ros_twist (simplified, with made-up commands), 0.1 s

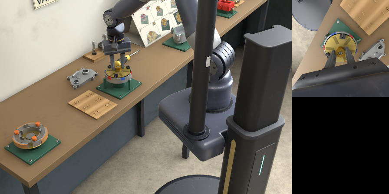R 436 202 104, 0 0 -100, 21 98 0, 30. Base. Camera -786 745 894, 71 -39 -58, -49 -87 -1

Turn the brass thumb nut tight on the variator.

twist: {linear: {x: 0.000, y: 0.000, z: 0.000}, angular: {x: 0.00, y: 0.00, z: -2.00}}
gripper: {position: 0.000}
cmd_vel: {linear: {x: 0.000, y: 0.000}, angular: {z: 0.00}}
